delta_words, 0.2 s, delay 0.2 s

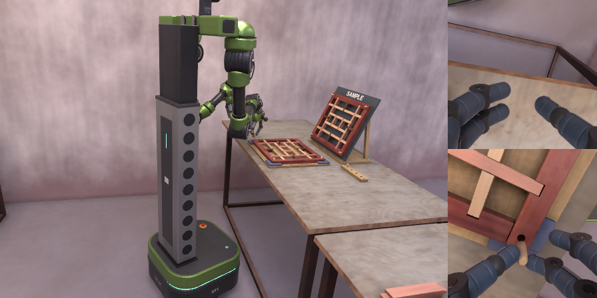R 237 611 1985, -5 100 0, -73 -4 -68, 15, tips 0 -11 145, 12 34 147, -12 9 145. L 68 533 2132, 10 99 10, -34 -7 94, 23, tips 0 21 145, 12 -20 147, -12 -19 146. Base. Camera 677, 2 34 94, 100 -5 0

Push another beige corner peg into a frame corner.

R down 6 tipaway 1 close 15t500504499i500499500m500493498 L right 0t500500500i500501500m500500500 B500500500
